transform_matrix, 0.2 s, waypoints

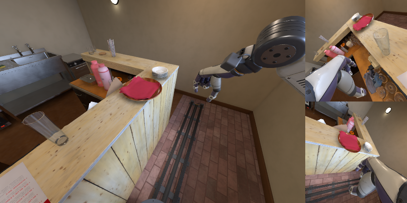R 457 -181 1337, 0 -1 -100, 88 47 -1, 32, tips 15 14 124, 15 79 125, 6 43 74, -10 40 66, -21 39 60. L 344 642 1297, -4 4 -100, -88 47 5, 52, tips 15 0 125, 16 -92 127, 6 -43 74, -10 -40 66, -22 -39 60. Base. Head 2 42. Camera 134 3 1583, 74 3 -67, 4 -100 0
right matrix: -0.470 0.882 -0.003 0.457 0.882 0.470 -0.007 -0.181 -0.005 -0.006 -1.000 1.337; gripper: 0.032; thumb: 0.015 0.014 0.124; index: 0.015 0.079 0.125; middle: 0.006 0.043 0.074; ring: -0.010 0.040 0.066; little: -0.021 0.039 0.060
left matrix: -0.468 -0.883 -0.036 0.344 -0.884 0.467 0.039 0.642 -0.017 0.050 -0.999 1.297; gripper: 0.052; thumb: 0.015 0.000 0.125; index: 0.016 -0.092 0.127; middle: 0.006 -0.043 0.074; ring: -0.010 -0.040 0.066; little: -0.022 -0.039 0.060
base: 0.000 0.000 0.000
head: 0.036 0.737

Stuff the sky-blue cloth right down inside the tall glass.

right matrix: -0.470 0.882 -0.003 0.457 0.882 0.470 -0.006 -0.181 -0.004 -0.006 -1.000 1.337; middle: 0.006 0.043 0.075; ring: -0.010 0.040 0.067; little: -0.021 0.040 0.059
left matrix: -0.463 -0.885 -0.047 0.364 -0.886 0.460 0.064 0.666 -0.035 0.072 -0.997 1.278; gripper: 0.050; thumb: 0.015 -0.004 0.124; index: 0.016 -0.091 0.125; middle: 0.006 -0.043 0.075; little: -0.021 -0.039 0.060
